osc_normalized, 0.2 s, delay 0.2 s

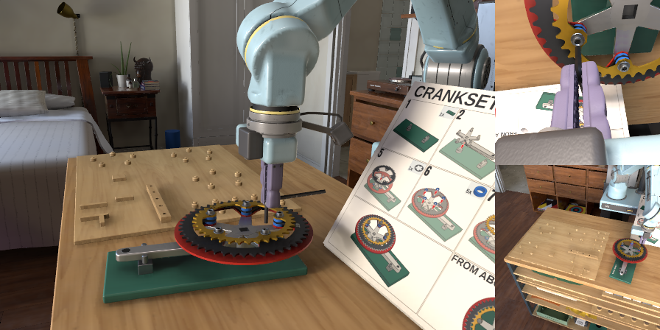R 606 239 956, 1 0 -100, 6 -100 0, 4. Base. Camera 822 714 1156, -34 -89 -29, -93 35 1

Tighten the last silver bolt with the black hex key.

[0.007, -0.013, 0.002, -0.001, 0.000, 0.601, 1.00, 0.000, 0.000, 0.000]
